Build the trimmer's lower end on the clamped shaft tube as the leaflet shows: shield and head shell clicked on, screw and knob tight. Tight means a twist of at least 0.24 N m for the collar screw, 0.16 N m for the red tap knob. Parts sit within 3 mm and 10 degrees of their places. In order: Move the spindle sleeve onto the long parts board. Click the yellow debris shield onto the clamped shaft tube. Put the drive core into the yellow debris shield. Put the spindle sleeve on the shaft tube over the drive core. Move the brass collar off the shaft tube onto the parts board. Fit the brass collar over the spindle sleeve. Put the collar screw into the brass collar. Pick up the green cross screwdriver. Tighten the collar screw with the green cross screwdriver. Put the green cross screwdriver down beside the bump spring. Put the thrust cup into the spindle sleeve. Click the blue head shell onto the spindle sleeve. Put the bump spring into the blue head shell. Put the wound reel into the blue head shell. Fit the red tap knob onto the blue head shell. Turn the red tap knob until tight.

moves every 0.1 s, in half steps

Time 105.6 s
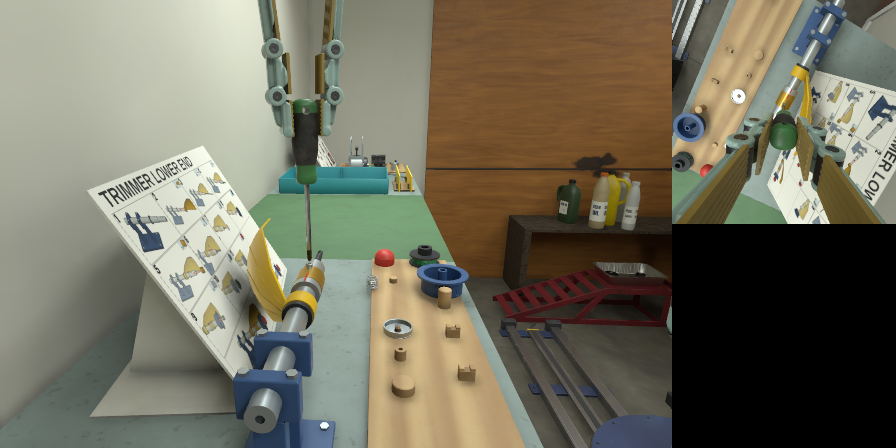C516 R489502380500600500406500465031e598396418

R500500500500432500500
R500498500500462500500
hold
hold
R500500500500500500500
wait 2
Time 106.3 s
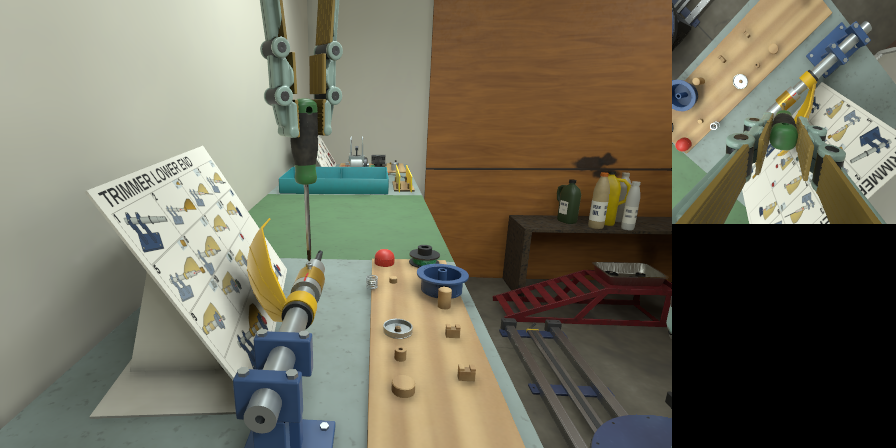C516 R489501380500600500418500443031e598396418

R500504500500502500500
R500508500500506500500
R500512500500508500500
R502512501500516500500
R502508501500542500500
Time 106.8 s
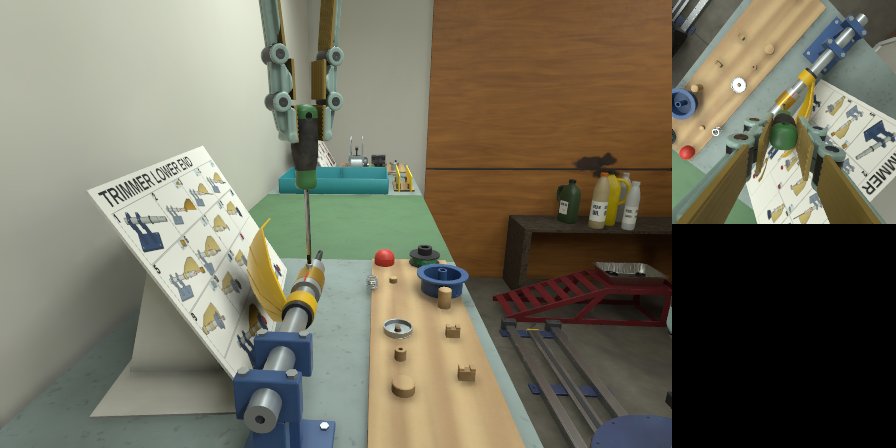C516 R489503380500600500414500450031e598397418

R500508500500566500500
R500508500501578498500
R500508500500578500500
R500508500500578500500
R500508500500578500500
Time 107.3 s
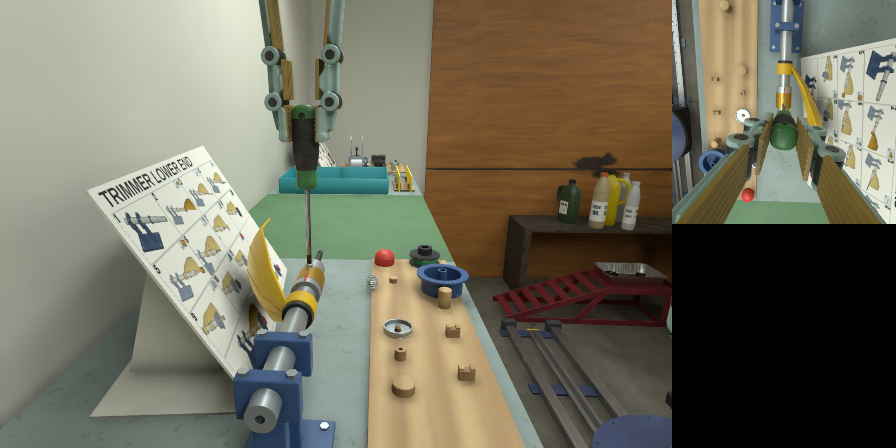C516 R489503380499600500402499517031e598397418

R500508500500578500500
R500508500500578500500
R500508500498580499500
R500508500498580499500
R500508500500578500500
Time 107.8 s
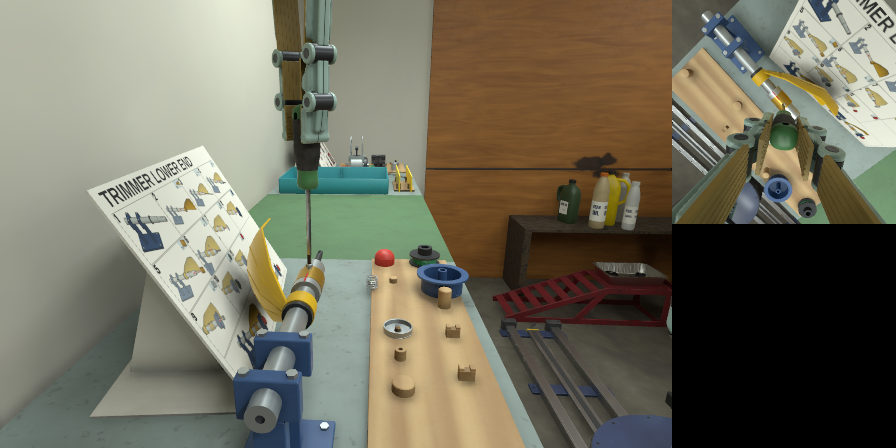C516 R489503380500600500447499585031e598397418

R498508499500578500500
R500508500498578499500
R502508501497578501500
R500508500498578499500
R498508499500578500500
